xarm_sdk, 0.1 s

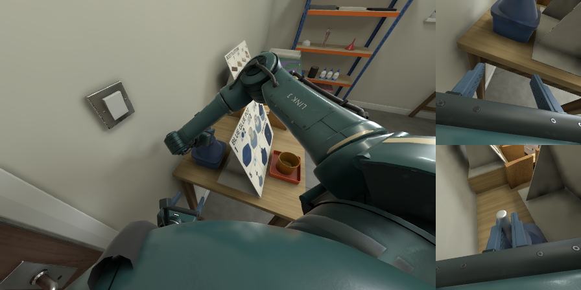R 548 -228 1018, 49 -77 -41, -84 -54 0, 11. L 347 -50 917, 68 -56 -47, -63 -77 1, 78. Base. Head -27 46. Camera 101 -37 1427, 62 -32 -72, -45 -89 0
right.set_servo_cartesian([547.8, -228.2, 1017.5, 179.3, -65.8, -57.0])
right.set_gripper_position(84)
left.set_servo_cartesian([346.9, -50.1, 917.4, 179.1, -62.0, -38.6])
left.set_gripper_position(604)
base.move(0.0, 0.0, 0.0)
head.move(-27.0, 46.0)

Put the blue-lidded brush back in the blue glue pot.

right.set_servo_cartesian([547.4, -229.1, 1017.5, 179.3, -65.9, -57.0])
right.set_gripper_position(393)
left.set_servo_cartesian([347.1, -49.9, 917.3, 179.1, -62.0, -38.6])
head.move(-26.9, 45.9)
